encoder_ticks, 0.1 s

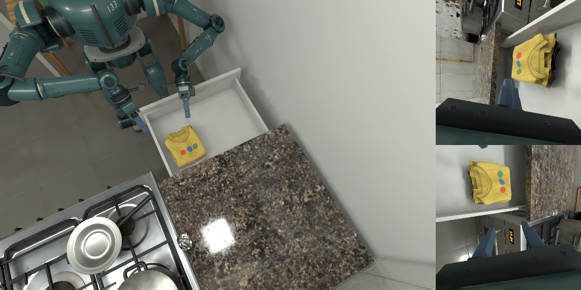R joints 104 25 -105 111 -120 68 -7, 509 -20 240, 60 15 -79, 76 19 62, 55. L joints 23 51 -44 127 8 -54 -38, 502 167 168, 86 -26 -44, -43 12 -90, 0. Torso joints 371. Base. Camera 993 56 1124, -31 17 -94, 44 90 2
3235,2327,852,3316,681,2820,1964,55,2315,2626,1544,3498,2134,1439,1616,0,371,0,0,2048

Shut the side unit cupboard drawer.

3236,2327,853,3319,680,2821,1967,55,2314,2627,1545,3501,2133,1438,1617,0,371,-34,-2,2048
